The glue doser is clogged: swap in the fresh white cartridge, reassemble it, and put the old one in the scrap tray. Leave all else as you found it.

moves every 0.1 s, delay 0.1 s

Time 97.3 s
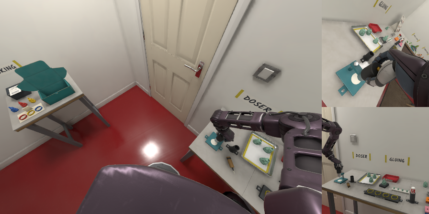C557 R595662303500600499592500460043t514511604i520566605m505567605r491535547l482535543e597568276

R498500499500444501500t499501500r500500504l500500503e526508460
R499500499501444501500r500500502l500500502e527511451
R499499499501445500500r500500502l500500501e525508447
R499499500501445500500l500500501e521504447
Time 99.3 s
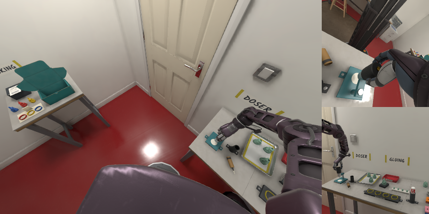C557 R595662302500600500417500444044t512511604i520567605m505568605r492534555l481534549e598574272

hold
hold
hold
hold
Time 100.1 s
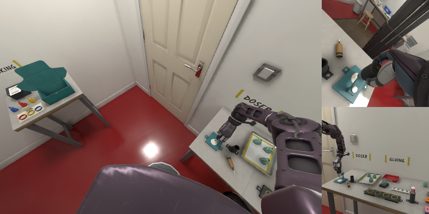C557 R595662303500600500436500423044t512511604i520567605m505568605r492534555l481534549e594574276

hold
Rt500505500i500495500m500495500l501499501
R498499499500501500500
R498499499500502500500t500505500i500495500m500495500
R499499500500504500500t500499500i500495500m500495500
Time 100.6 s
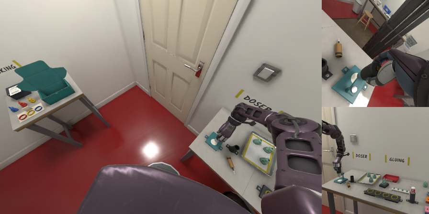C557 R594662303500600500436500424037t513514605i520563605m505563605r492534555l482533550e594574276

R499499499500512500500t500499500i500495500m500495500
R499499499500521499500t500504499i499498499m500498499
R499500500500535499500t501513498i499495499m500495498r500500499l500500498
R499500501501546500500t502521496i499492498m500492497r500500497
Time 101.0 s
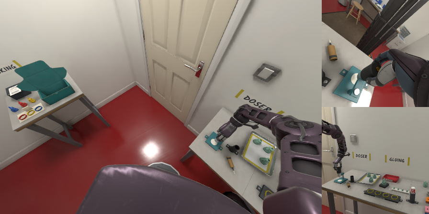C557 R594662303501600500420500441035t512514604i520561605m505562605r492534555l482533550e597574274

R499499500501551500500t502521495i499490498m500490497l501500498
R499499499501552500500t502521495i498489498m500489497l501500498
R499499500500552500500r500500498
R498499500500553500500m499488496r500500498l500500498
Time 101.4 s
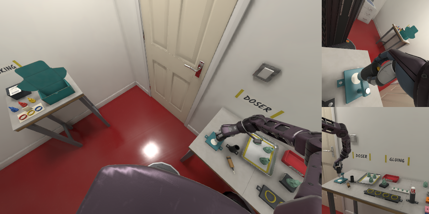C557 R594662303501600500401501512033t512516604i520561605m506562605r492534552l483533547e606572260

R498499500501552500500r500500498l500500498
R499499500501552500500
R499499500501552500500m500489497r500500498l500501498
R499499500501553500500
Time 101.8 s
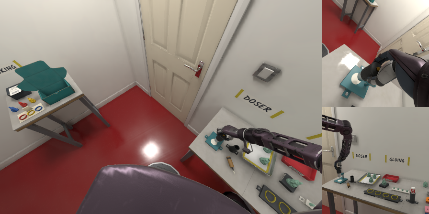C557 R594662303500600499438501579032t512516604i520560605m505561605r492534550l482533545e613567247

R499499500501552500500e502496494
R499499500500552500500r500501498l500501499e500509491
R499500499499552499500
R499500499499552499500
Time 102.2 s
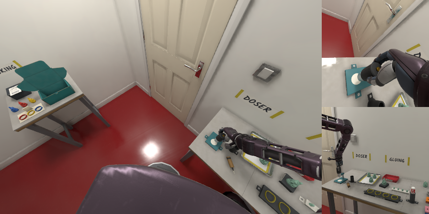C557 R594662303499600500512500599033t512516604i520560605m505561606r492534548l482534544e614566243

R498500499500552499500
R498500499500551499500e489517520
R498500499500544500500i499489497r500501499l500501499
R498500499500536500500e489509522
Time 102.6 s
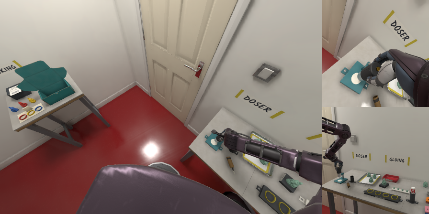C557 R594662303500600500577500564033t512516604i520561606m505561606r492535547l482535543e611574247

R498500499500531499500
R497500500499531499500e489505522
R497500499499531500500e488495530
R498500499500531500500e486486536
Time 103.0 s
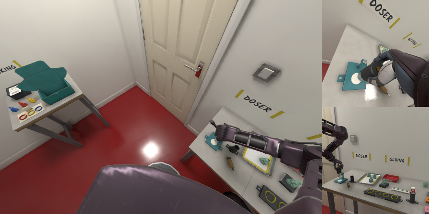C557 R594663303500600500598500521032t509517604i521560605m505562606r492536547l482535542e606577256

R498499499500531500500t507520495m499487495e485486534
R498499499500530500500e486490527
R498499499500524500500t510520496
R497499499499516500500e493498510
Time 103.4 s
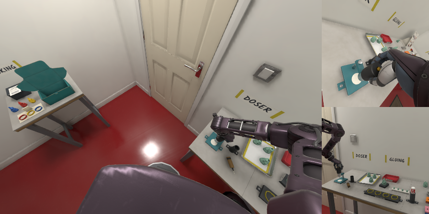C557 R595663302500600500598500478031t506517604i522560605m505561605r492536547l482535542e600572269

R497499500500512500500t513520495m499489496
R498499501500511500500e495498508
R498499501500511500500
R498499502500511500500t514520495i496488497m500490497e496499505
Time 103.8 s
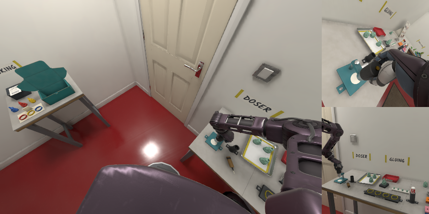C557 R594663302501600500592499462030t507518604i522561605m504560604r492536547l482535542e598571273

R498499502500511500500e495497507
R499500500500497500500t517519495i496487497e501500499
Re504502494
R500499502501497500500t516520495m500494498
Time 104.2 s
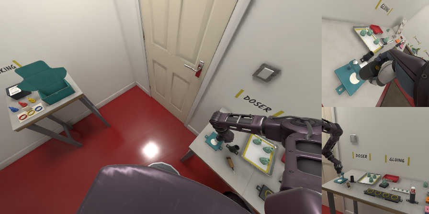C557 R594663302501600499591499459029t509517604i520561605m504557604r492536547l482535542e598571274

hold
hold
R499500501500500500500
hold
R500500502
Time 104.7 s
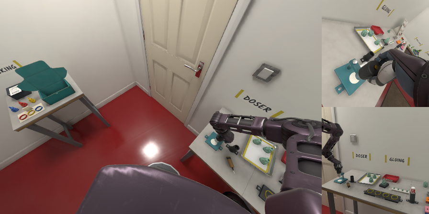C557 R594663301501600499591499459029t511518604i520561605m504556604r492536547l482535542e598572273

Rt511520494i498485496m500497499
Rt510519495i498486497
R501500504t505509499i499493499m500499500
R501500505501499500500t500499500i500501500m500501500
R501500505t501498500i500503500m500502500
Rt502496500i500504500m500504500
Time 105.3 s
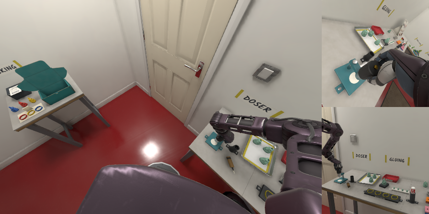C557 R594663301500600499592499460031t510516604i520563606m504557604r492536547l482535542e598572273

R500499504t502493500i500508500m500510501r500499501l500499502
R499496503t503494500i500505500m501512501r500499505e499494504
R499490501500494500500i500502500m501508501r500499504l501498505
R499483500500484500500t500499500m501503500r500499506l500499502
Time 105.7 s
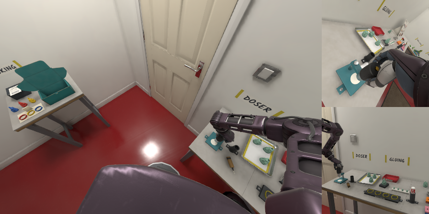C557 R594662302500600500592499461047t513509604i520569606m505568605r492535549l481534544e598571273

R502480493503475499500t500501500l501499504
R507480485507470498500r500500504l500499503
R513494472513475499500t500501500r500500502e530497449
R519513459520487500500e529519427
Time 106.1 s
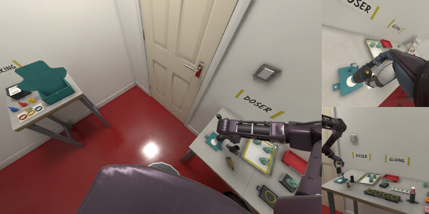C557 R597654299501600507600499497047t513509604i520569606m505569605r492534555l482533549e605563266

R521521459520496501500l500500501e520524429
R517518468516499501500e510517447
R512515476513499500500e504512462
R509514480511499500500e500515461
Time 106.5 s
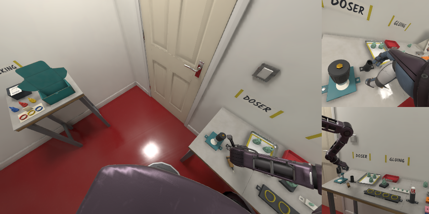C557 R604661285498595532600500505047t513510604i520569606m505569605r492534555l482533550e613570241

R509515481510499501500e497518455
R510516481509499501500e493520456
R510517483509500500500e490521459
R509519485508500500500e486523462
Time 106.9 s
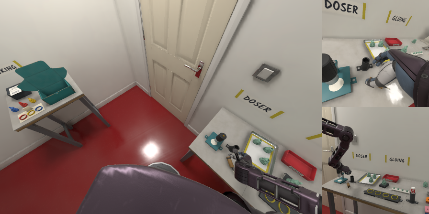C557 R609668277497589545600500506047t513510604i520569606m505569605r492534555l482533550e612578223

R507523487507499500500e482525466
R505526488506500500500e478528471
R503527491e478528480
R502526495502500500500e480525489
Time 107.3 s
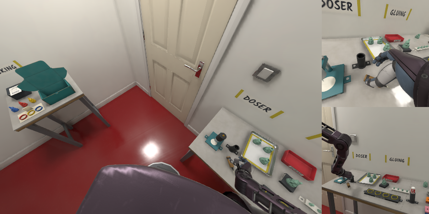C557 R612678272496584554600500507047t513510604i520569606m505569605r492534555l482533550e605588209

R500517498501500500500e487516496
R499507500
R499501501
hold
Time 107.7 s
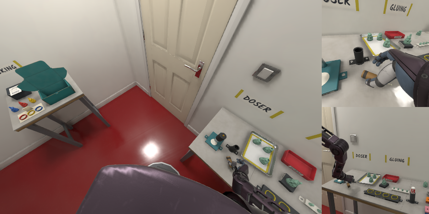C557 R613684271496584555600500507047t513510604i520569606m505569605r492534555l482533550e599595206

hold
hold
hold
R501500501
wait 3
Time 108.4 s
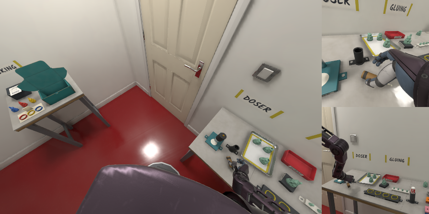C557 R613684271496584555600500507047t513510604i520569606m505569605r492534555l482533550e599595206

R498508500t500505500i500495500m500495500
R498516500
R499519501t500505500i500495500m500495500
R499516501t500504500i500494500m500495500e486516499
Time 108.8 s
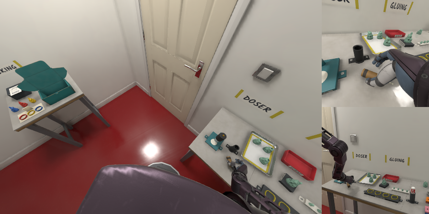C557 R613688271496584555600500507040t513513604i520565606m505566605r492534555l482533550e597598207

R499509500t499504500i500494500m500496500e489510497
R499502500500499500500t499504500i500494500m500496500e494504496
Rt500504500i500494500m500496500e497502496
R499500500t500504500i500494500m500496500
